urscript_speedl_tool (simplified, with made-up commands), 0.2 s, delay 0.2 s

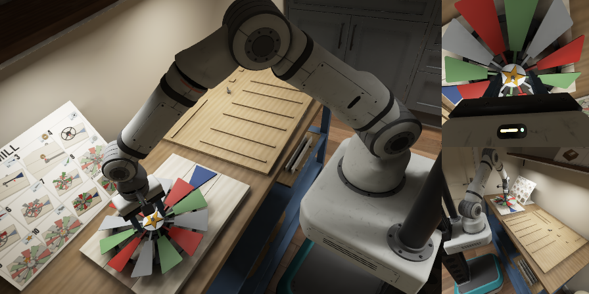R -272 673 443, -1 100 -1, -78 -1 -62, 58. Base. Camera 744, -9 70 71, 99 13 0

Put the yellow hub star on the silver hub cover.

speedl(in_tool([-0.068, -0.107, -0.099, 0.00, 0.00, -0.30]), a=5)
rq_move(128)
set_base([0.000, 0.000, 0.00])
